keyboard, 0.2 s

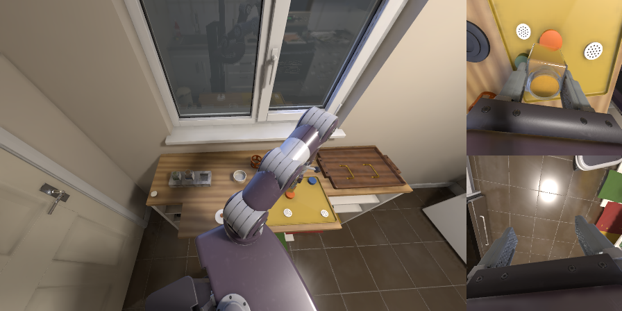R 470 678 -415, 0 100 0, -40 0 92, 94. L 322 768 422, 1 100 0, -27 0 -96, 54. Base. Head 67 52. Camera 1760, 0 78 62, 100 0 0

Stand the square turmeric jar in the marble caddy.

L> a51 r4 w10 q2 x9
